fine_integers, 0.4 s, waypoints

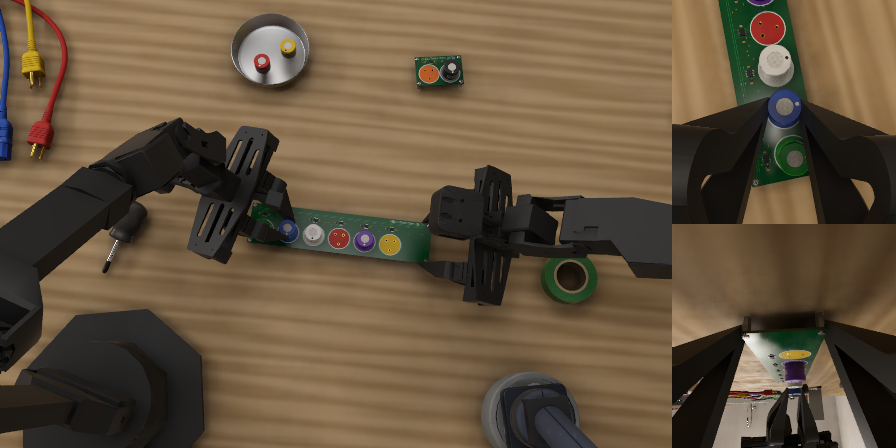R 211 89 18, 15 63 -77, -98 22 -1, 49. L 243 261 36, -22 -46 -86, -90 44 -1, 18. Camera 41 215 849, 24 -2 -97, -9 -100 0
21124,8942,1772,-15890,19717,5694,4893,24319,26149,3587,14007,-22602,3976,1849

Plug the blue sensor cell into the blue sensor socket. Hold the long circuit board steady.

21118,8924,1771,-15881,19719,5702,3893,24290,26193,3342,14008,-22606,3885,849
